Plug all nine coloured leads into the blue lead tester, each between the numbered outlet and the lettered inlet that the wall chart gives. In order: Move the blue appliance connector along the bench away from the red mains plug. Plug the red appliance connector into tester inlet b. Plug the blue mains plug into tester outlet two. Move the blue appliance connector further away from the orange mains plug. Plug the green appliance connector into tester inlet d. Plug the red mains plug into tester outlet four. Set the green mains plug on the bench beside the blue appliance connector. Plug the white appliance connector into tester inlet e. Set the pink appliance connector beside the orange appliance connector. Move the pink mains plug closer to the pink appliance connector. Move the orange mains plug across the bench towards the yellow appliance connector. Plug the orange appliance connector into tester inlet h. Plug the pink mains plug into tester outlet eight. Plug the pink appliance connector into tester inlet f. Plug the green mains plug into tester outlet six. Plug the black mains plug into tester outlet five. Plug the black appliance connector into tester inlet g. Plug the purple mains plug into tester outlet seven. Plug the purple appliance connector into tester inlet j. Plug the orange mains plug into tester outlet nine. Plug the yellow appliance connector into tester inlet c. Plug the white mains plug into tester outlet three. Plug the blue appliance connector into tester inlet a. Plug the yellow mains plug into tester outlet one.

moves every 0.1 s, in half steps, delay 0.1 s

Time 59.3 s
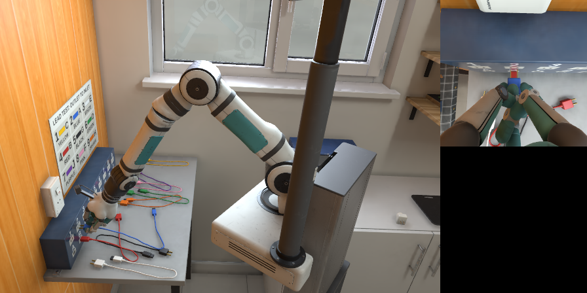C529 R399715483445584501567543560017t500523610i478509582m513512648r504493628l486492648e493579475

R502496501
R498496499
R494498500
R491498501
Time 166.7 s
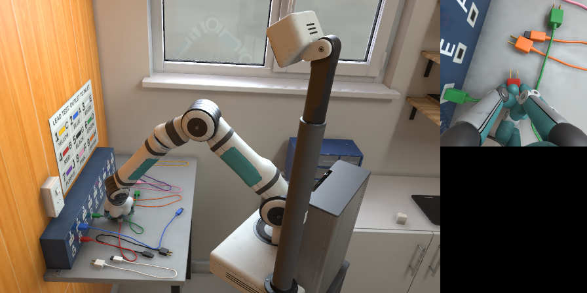C529 R413735525485587548577540450017t500524608i477509581m512511644r504493629l484492645e494609480

R505442558506488507500
R512436541512474513500
R515440517514462518500
R511446500510454519500
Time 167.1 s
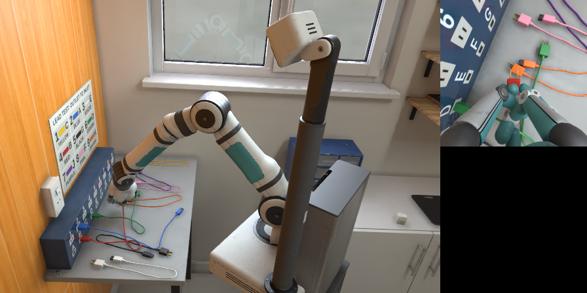C529 R414723535475583550579547462017t500524609i477509581m512511644r504492628l484492645e502602482

R505454491506452517500
R503464486502458511500
R500474478500462506500
R499480476499462504500
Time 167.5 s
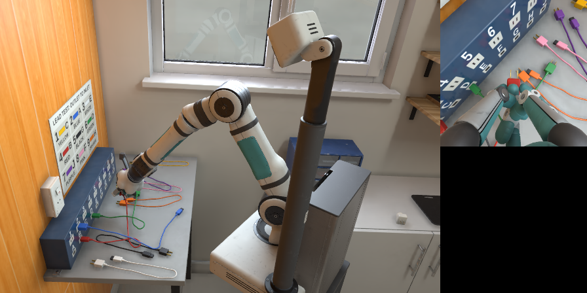C529 R414713533449576541581558492017t500524608i478509581m512511644r504493629l484492645e514594482

R496486471496456500500
R494490466493454495500
R494494466495456492500
R496496471496460488500
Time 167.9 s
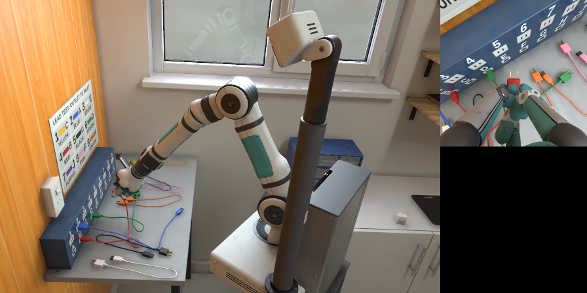C529 R412710526439577521579559516017t500524609i477509581m512511644r504493629l484492645e518592483

R493496469499460487500
R488496465501458481500
R483500467505456476500
R474510479509462476500
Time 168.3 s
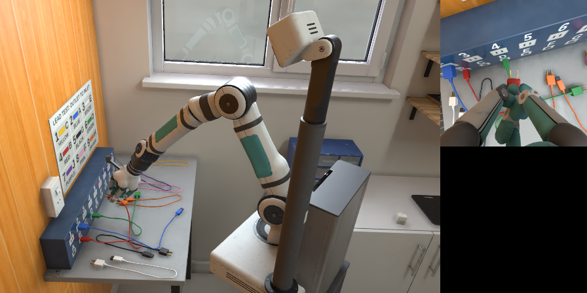C529 R410710518445584501577550540017t500524608i478509581m512511644r504493629l484492645e516593484

R471518491508470479500
R479516498505482487500
R489508500504492495500
R497500501
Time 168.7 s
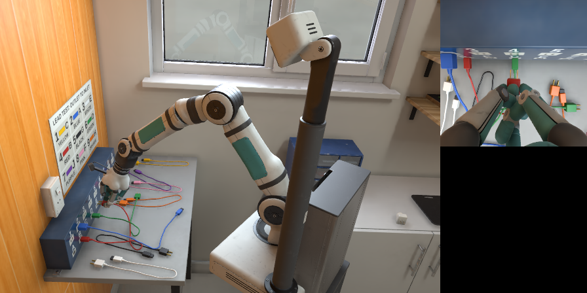C529 R404714515459591495572535560017t500524608i477509581m512511644r504493629l484492645e508599486

R502498501500500500500
hold
R502498501
hold
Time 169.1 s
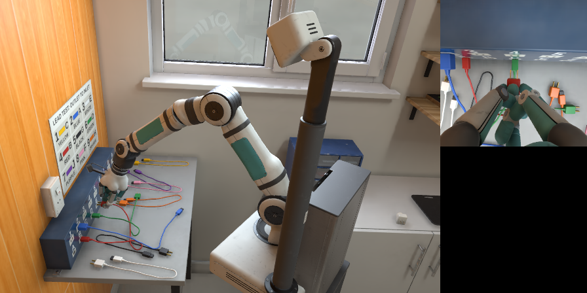C529 R404714515460592495572534561017t500524609i477509581m512511644r504492628l484492645e507599486

hold
R496498500
R485498501499498502500
R483500500
R485500501
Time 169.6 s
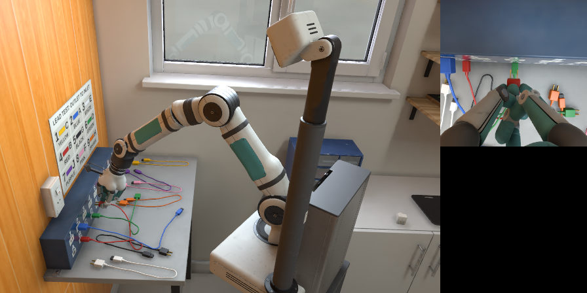C529 R401714515460591495571535561017t500524608i477509581m512511644r504493629l484492645e506600487

R487498499
R489496500499500502500
R493498502
R493498502
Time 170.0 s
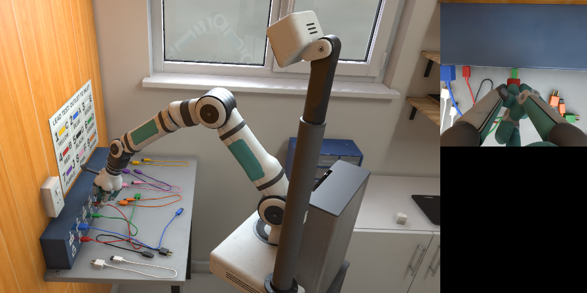C529 R398715515459591494571536561017t500524609i477509581m512511644r504492628l484492645e504602487

R494498500
R492498499
R496496500
hold
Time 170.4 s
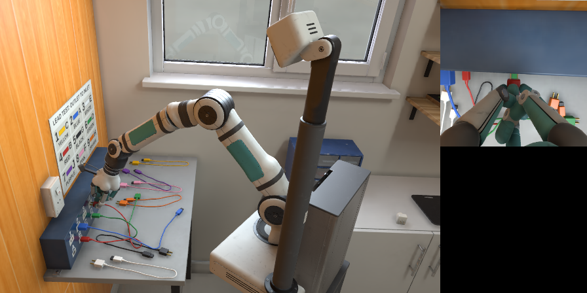C529 R396715515459591494571535561017t500524608i478509581m512512644r504493629l484493645e502603487

hold
R497496501
R494496500499500502500
R496496499499500514500
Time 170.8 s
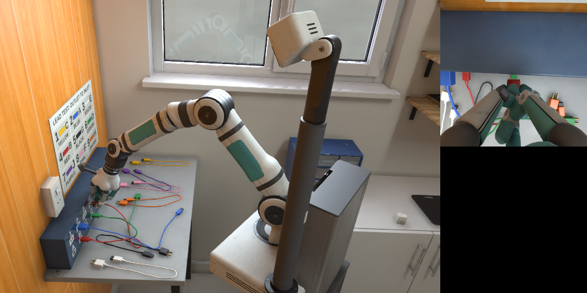C529 R396714515459591494571536561017t500524609i477509581m511513645r504493629l483494645e502603487

R498496499498500527500
R502496501497500529500
R502496501499500525500
R500496500498500521500
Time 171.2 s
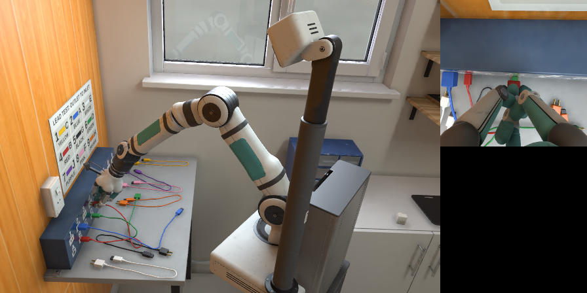C529 R395714515445583493564548561018t500524610i477509581m510515645r504492628l482495645e505601488

R500496500498500521500
R499496502499500519500
R499496502499500519500
R499496502499500519500
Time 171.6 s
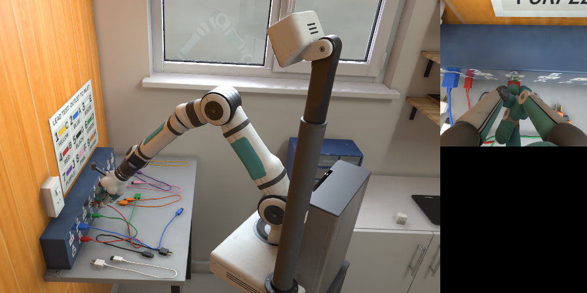C529 R395714515434575492557556560018t500524608i478509581m509516645r504493629l482496645e507600488

R497494501498500521500
R498494499500500523500
R500496500500500523500
R495496502498500516500
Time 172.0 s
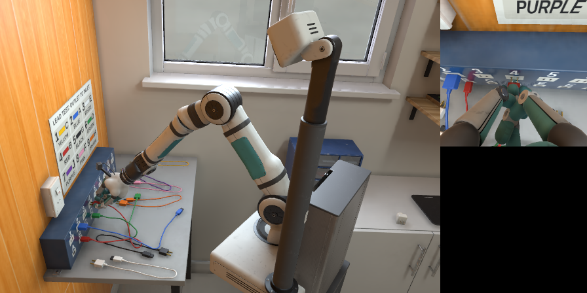C529 R395714515424564492548564560017t500524609i477509581m509515644r504492628l482495645e507600489

R489496502
R485494501501500503500
R484494498
hold
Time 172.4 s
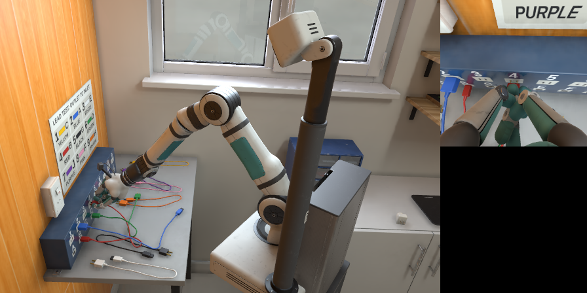C529 R394714515421561492545566560017t500524609i478509581m509516644r504492628l482495645e506601490

hold
hold
Rm506508499r507494490l490497500
Rr506495491l490497499
Rm507508499r505496493l490496499
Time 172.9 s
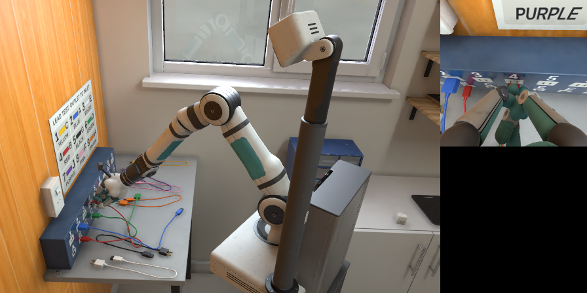C529 R393713515421561492545566560019t500524609i477509581m509517644r504492628l480495645e506601490

Rm505506501r504496494l495497500
Rm502500502l502499502
Rm500496503l504500502
Rl505501501
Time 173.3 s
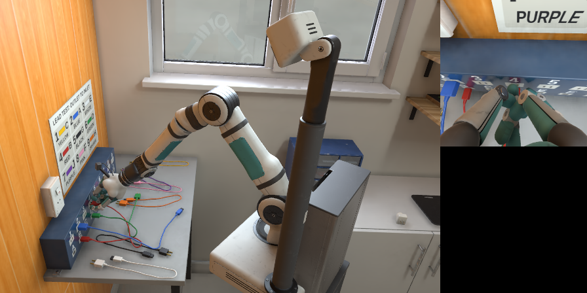C529 R392713515421560492545566560025t500524610i477509581m515525644r504492628l472492645e506601490

hold
Rm499498501r504496494l502500501
hold
hold
R513500501501502496500
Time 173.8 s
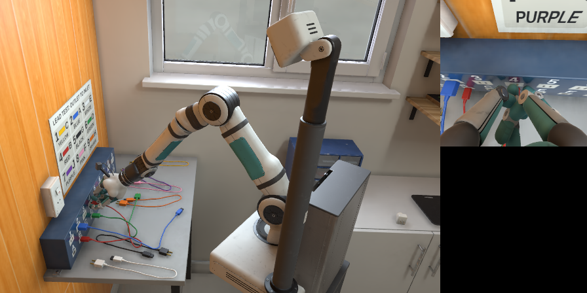C529 R392713515421560492545567560022t500524608i478509581m515520647r504492628l477492647e506601490

R523504500504506491500
R528506500502506488500
R528510500502506488500
R525510501504506489500
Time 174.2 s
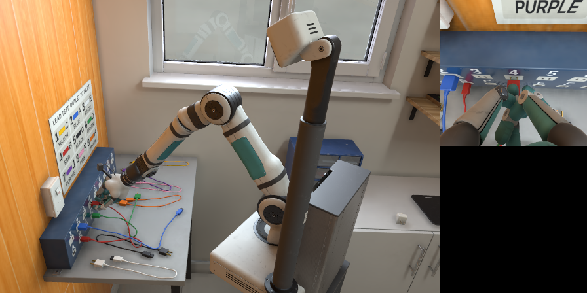C529 R396714515424565495550563559022t500524610i477509581m514520647r504492628l477492647e508600489

R524510499504504489500
R517506500
R508500501501502498500
hold
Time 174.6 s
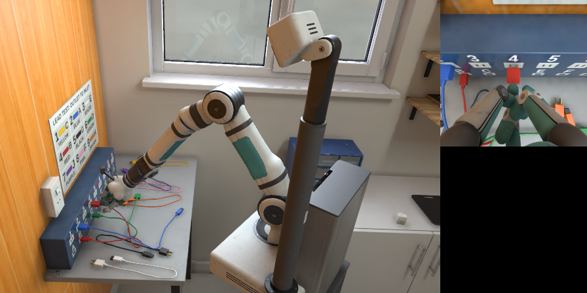C529 R401717515429570499556558559022t500524608i478509581m514520647r504492628l477492647e509598487

hold
hold
hold
Rm494491500l510504500
Rm487482488l521507488
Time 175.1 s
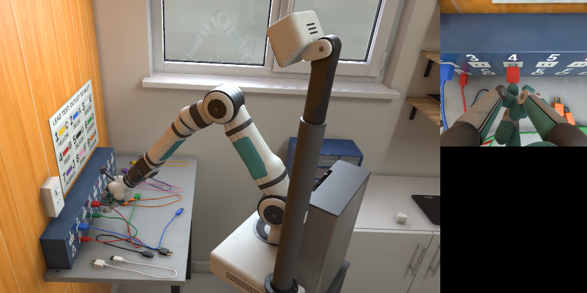C529 R401717515429570500557557559022t500524610i477509581m514520647r504492628l477492647e509598487

Rm487482488l521507488
Rm488483486l520506486
Rm489485485l518507485
Rm488485484l518507484
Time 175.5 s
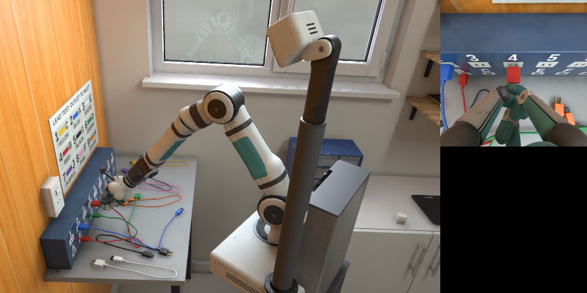C529 R401717515429570500557557559010t500524608i477509581m505505640r504492628l493496640e509598487

hold
Rm488486484l517508484
Rm488486484
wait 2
R496496500l517508484
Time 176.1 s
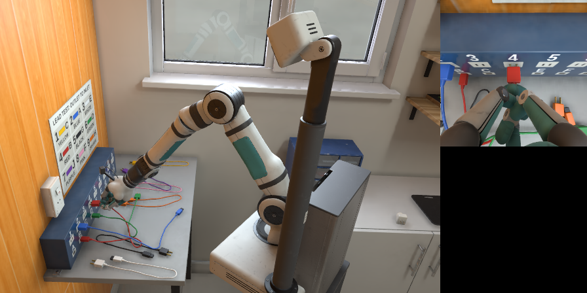C529 R401717515429570500557557559010t500524608i478509581m505504638r504492628l495496639e509598487

R487496501
R482494502500500500500m488486484l517508484
R476494501l516509484
R471494502
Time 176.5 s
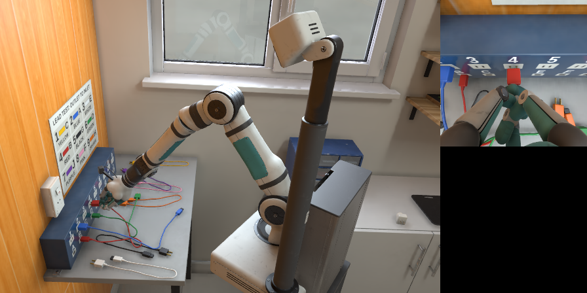C529 R399716515430571500557557559009t500524608i478509581m503504637r504492628l494499638e508599487

R468494500m490485484
R464494499l514505489
R462496498m494488490
R461494500
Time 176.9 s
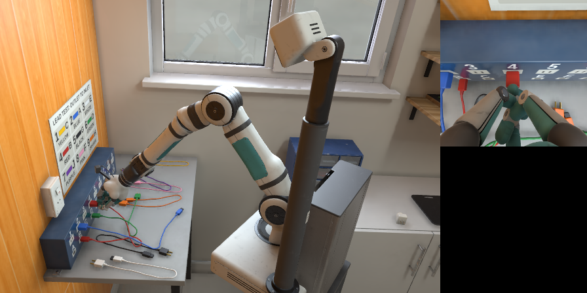C529 R397716515430571500558557559011t500524608i478509581m499508636r504492628l490503637e507600487

R457494500
R453496499
R449498499l516499492
R449500499m500488495l513498494
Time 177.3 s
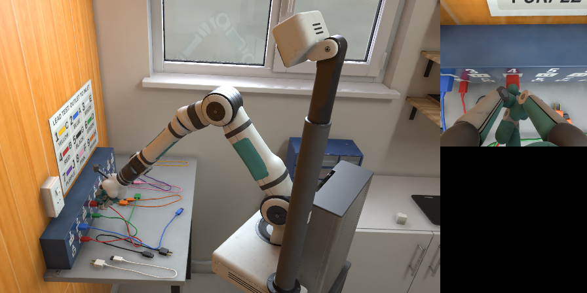C529 R396715515430572500558556558015t500524607i478509581m495513635r504492628l486508637e506601487

R455502500
R475506499
R496506499
R513508499
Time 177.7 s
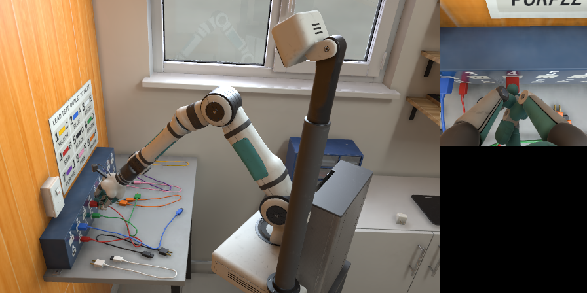C529 R395715515430572500558556559017t500524608i477509581m494515635r504491628l485510636e506601487

R523506500
R519502501
hold
hold
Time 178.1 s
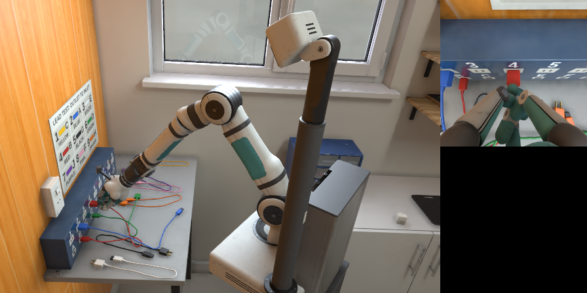C529 R398716515429571500557557559011t500524607i478509581m501507637r504492628l491502638e508599487

hold
Rm513513510l486491508
hold
hold
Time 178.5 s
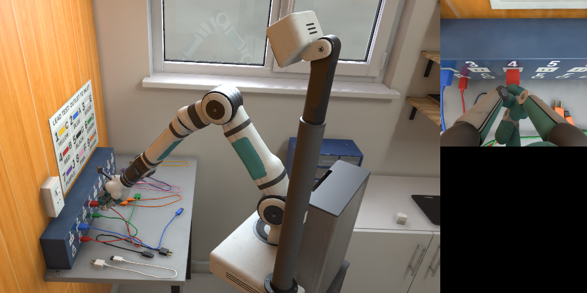C529 R399716515429571500557557559015t500524609i477509581m507511642r504492628l486497642e508599487

Rl494497503
hold
hold
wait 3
R513482501
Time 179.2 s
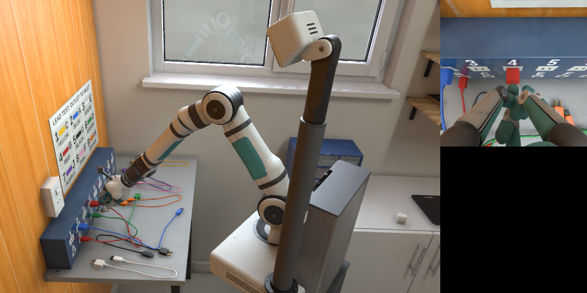C529 R399717515429571500557557559022t500524608i477509581m514520647r504493629l477493647e508599487

R524464505500504500500
R535448520498524499500
R544442536496548499500
R544452547495560496500
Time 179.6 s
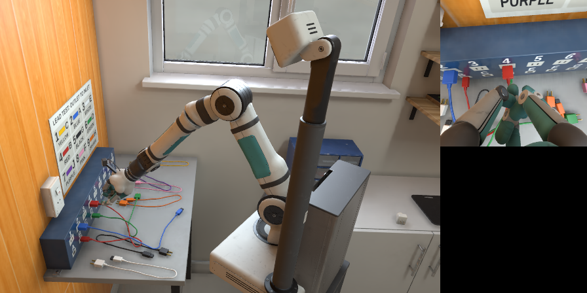C529 R404708519430571508564558550022t500524609i477509581m514520647r504492628l477493647e514595485

R542472553491564495500
R539488554491566495500
R539496554491568495500
R537504553491568495500
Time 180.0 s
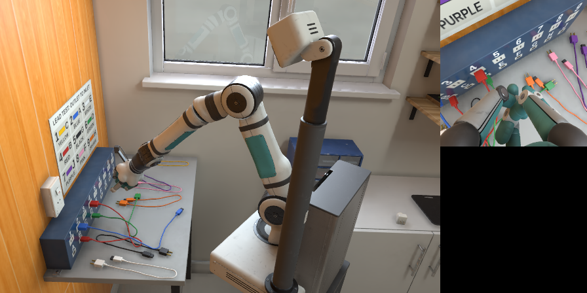C529 R413703531443574535581557510022t500524608i478509581m514520647r504492628l477493647e521590480

R534516550490568492500
R529530546490568492500
R526544542491566490500
R520556536494562489500
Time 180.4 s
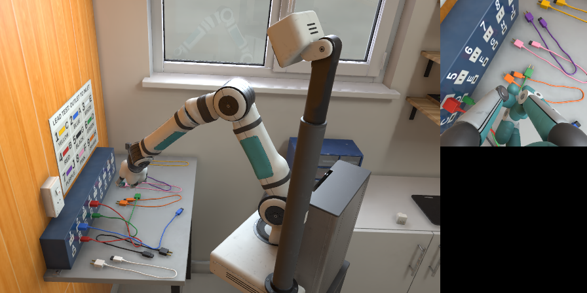C529 R421708542470580552578552464022t500524609i477509581m514520647r504492628l477493647e516593481

R513564528494556489500
R505556519497540492500
R505540510500522496500
R503520503
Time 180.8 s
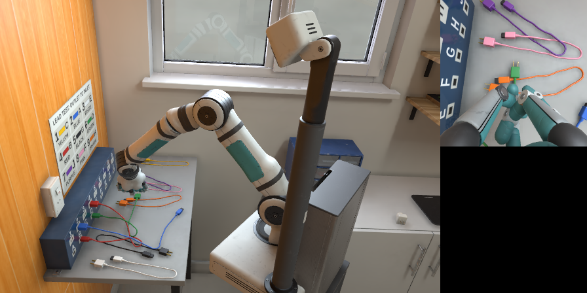C529 R424721548496584555563545436022t500524609i478509581m514520647r504492628l477493647e502603486

R502504501500502500500
hold
hold
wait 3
R502498501
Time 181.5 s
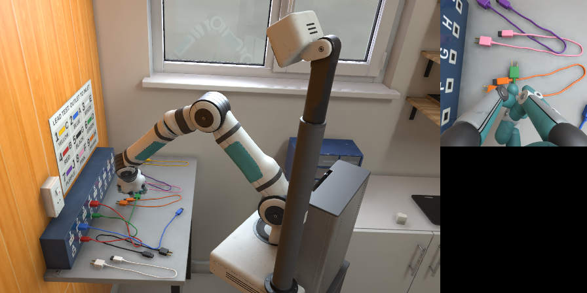C529 R424723548497584555562544435022t500524609i478509581m514520647r504492628l477493647e500605487

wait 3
R504506512498500499500
R503518527496500500500
R503530537494502500500
R504536540492504499500
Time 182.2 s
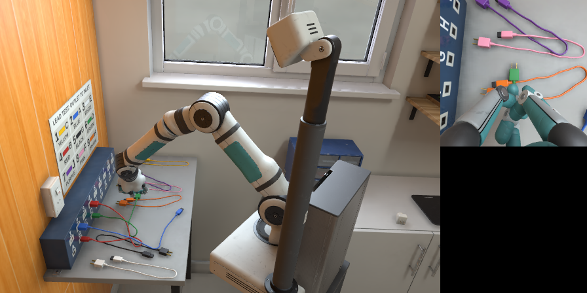C529 R424725550498585553562543434022t500524609i477509581m514520647r504492628l477493647e499607489

R503536531
R503532520497500501500
R503522510
R502514505
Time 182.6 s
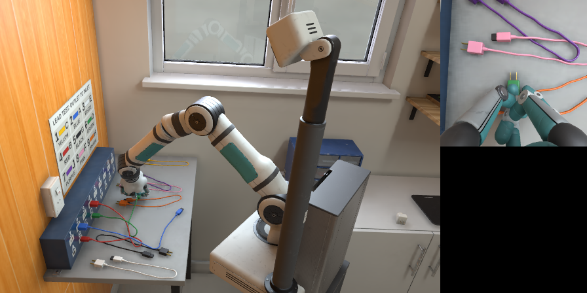C529 R424733557499587550561540431022t500524609i477509581m514520647r504492628l477493647e495612494

R501506503
hold
hold
Rm494492500l510503500
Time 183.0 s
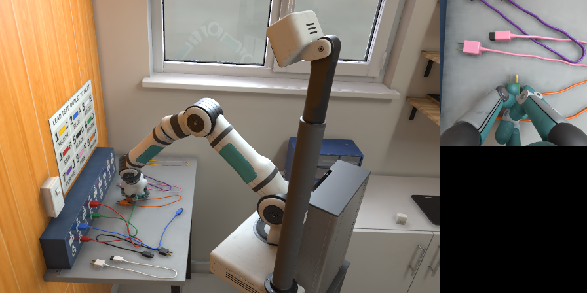C529 R424736558499587550561540431022t500524609i477509581m514520647r504492628l477493647e494614495

Rm490486494l517505493
Rm487482488l521507488
Rm487483487l520508487
Rl519510486
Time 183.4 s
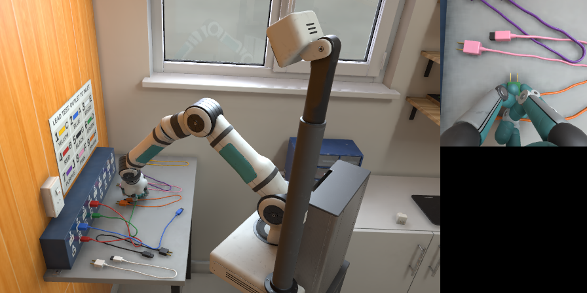C529 R424735558499587550561540432017t500524610i477509581m513513646r504492628l485492645e494613495

Rm485486488l518513486
hold
Rl517513487
Rm484486488
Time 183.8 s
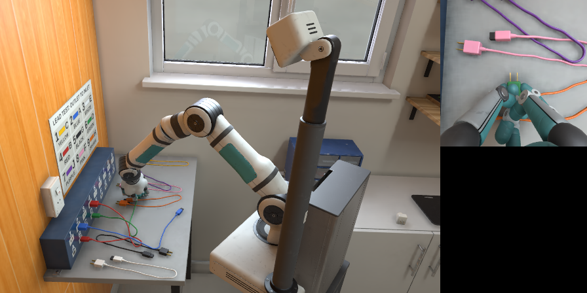C529 R424735558499587550561540432018t500524609i477509581m513512645r504492628l486492645e494613495

hold
hold
R507480494
R513464488500502500500
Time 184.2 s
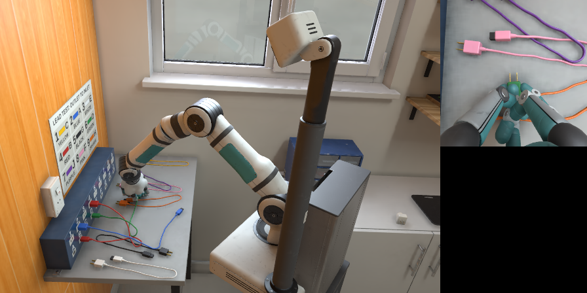C529 R424735558499587550561540431018t500524608i478509582m514512646r504493629l485493645e494613495

R543460478498516499500
R575468467496530499500
R589480457496542500500
R590494449496552500500
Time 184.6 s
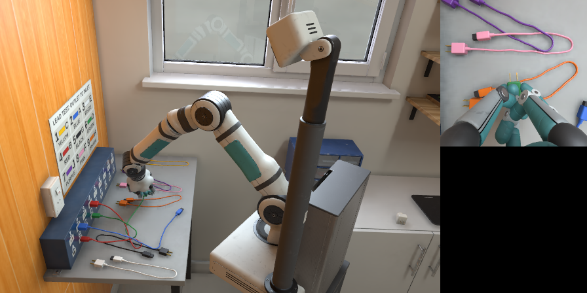C529 R435728552506587548550539422018t500524609i477509581m514512646r504493629l485493645e500606491

R583502442496552499500
R571508439496544499500
R554518450496532499500
R536524469496518499500
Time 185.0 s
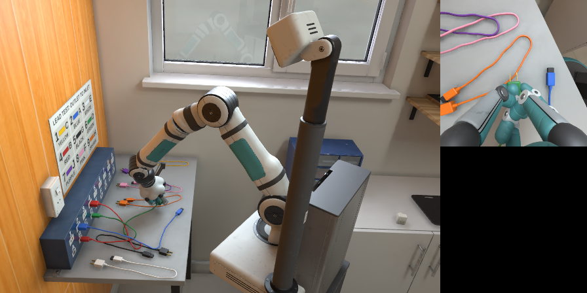C529 R452729539522589541520537409018t500524608i478509581m514512646r504492629l485493645e505601487

R518526486498508499500
R508522495
R503516497
R503510499
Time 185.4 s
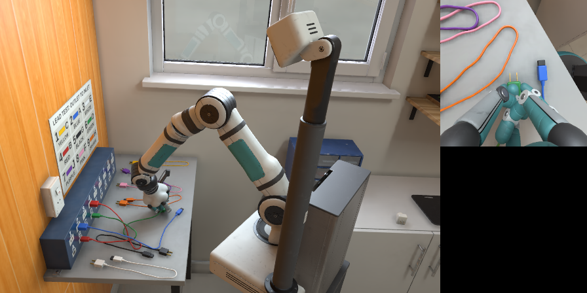C529 R455734535524589539515536408018t500524608i477509581m514512646r504493629l485493645e503602487

R502504501
hold
hold
hold
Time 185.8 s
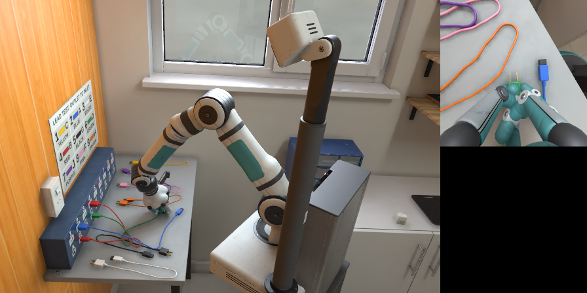C529 R455736535525589539515536408018t500524609i477509581m514512646r504492628l485493645e503603487

Rm498499497l501503496
Rm506509499l490497499
hold
Rm506508499l490496499
